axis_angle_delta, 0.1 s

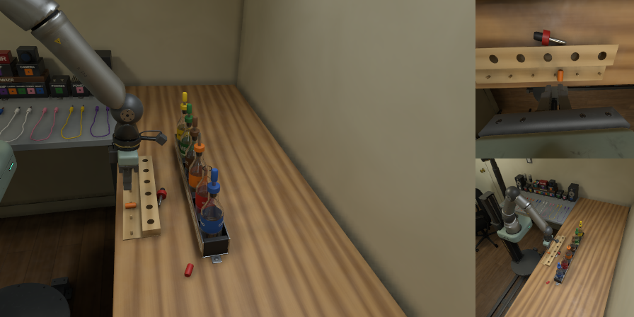R 469 -53 79, -8 -1 -100, 6 -100 0, 12. Base. Camera 516 -839 655, 27 80 -53, 96 -27 9

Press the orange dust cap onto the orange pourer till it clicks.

position: 1.0 -0.1 0.4; rotation: -0.08 0.80 0.60 5.0; gripper: 3.1
base: 0.0 0.0 0.0
